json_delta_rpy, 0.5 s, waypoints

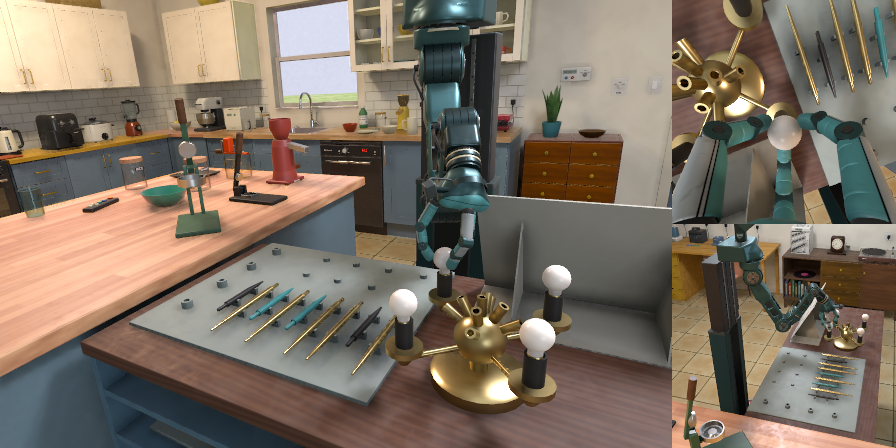R 487 137 169, 20 -15 -97, -77 -64 -6, 35, tips 0 -25 152, 23 13 152, -23 13 153. Base. Camera 1201 335 481, -82 -48 -31, -49 87 -6

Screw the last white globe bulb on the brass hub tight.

{"arm": {"position": {"x": -1.1, "y": 1.1, "z": 1.0}, "rotation": {"roll": 0.1, "pitch": -0.4, "yaw": -16.8}, "grip": 0.14, "thumb": {"thumb_x": 0.0, "thumb_y": 7.9, "thumb_z": -3.0}, "index": {"index_x": -11.0, "index_y": -6.0, "index_z": -4.0}, "middle": {"middle_x": 11.0, "middle_y": -6.0, "middle_z": -5.0}}}
